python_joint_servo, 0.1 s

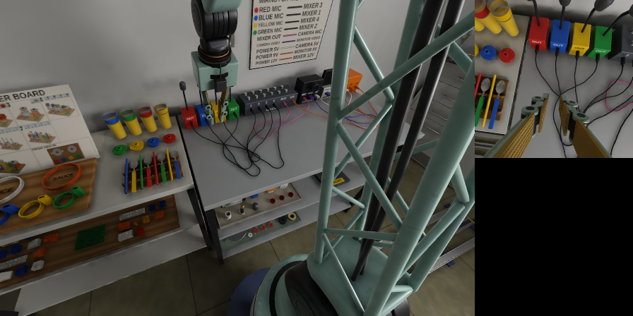R joints -3 13 125 -2 28 5, 651 30 179, 23 0 -97, -1 -100 0, 25. Torso joints 29. Base. Head -22 47. Camera 54 181 607, 63 -25 -74, -37 -93 0
arm.servo_j([-0.055, 0.235, 2.175, -0.028, 0.496, 0.093])
arm.gripper.move(0.025)
torso.move(0.029)
base.move(0.000, 0.000, 0.000)
head.move(-0.382, 0.828)

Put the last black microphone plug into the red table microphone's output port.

arm.servo_j([-0.036, 0.196, 2.193, -0.030, 0.540, 0.075])
